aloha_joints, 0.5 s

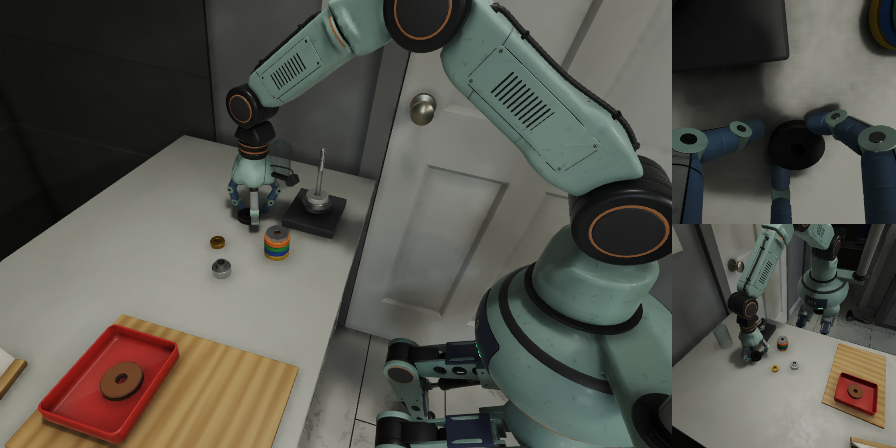R joints 12 43 79 3 47 -67, 555 -120 14, 0 0 -100, 60 80 0, 45, tips 0 -27 144, 29 13 146, -29 13 145. Torso joints 159. Base. Camera 282 487 521, 11 -78 -62, -96 -23 13
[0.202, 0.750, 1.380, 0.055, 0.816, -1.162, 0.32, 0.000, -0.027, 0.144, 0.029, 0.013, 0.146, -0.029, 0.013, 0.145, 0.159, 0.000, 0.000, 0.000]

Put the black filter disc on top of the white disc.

[0.205, 0.677, 1.380, 0.053, 0.889, -1.169, 0.21, 0.000, -0.027, 0.144, 0.019, 0.012, 0.143, -0.020, 0.012, 0.143, 0.159, 0.000, 0.000, 0.000]
